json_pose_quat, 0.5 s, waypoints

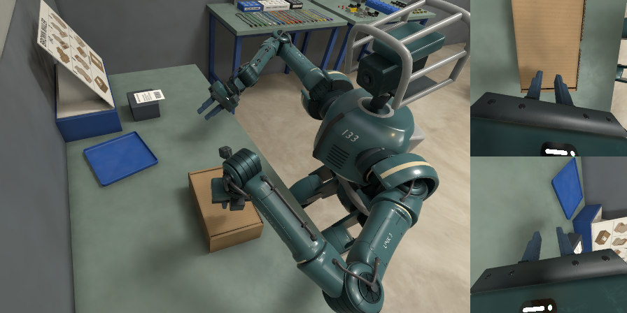R 493 -259 129, 74 9 -67, 66 5 75, 31. L 465 155 139, -2 -26 -97, -100 5 0, 24. Base. Camera 577 539 717, -19 -68 -71, -98 18 9
{"right": {"position": [0.493, -0.259, 0.129], "rotation": [0.266, 0.615, 0.675, 0.310], "gripper": 0.031}, "left": {"position": [0.465, 0.155, 0.139], "rotation": [0.096, 0.683, -0.718, 0.089], "gripper": 0.024}, "base": [0.000, 0.000, 0.000]}

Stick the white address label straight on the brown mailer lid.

{"right": {"position": [0.567, -0.430, 0.125], "rotation": [0.297, 0.556, 0.682, 0.371]}, "left": {"position": [0.465, 0.155, 0.138]}}
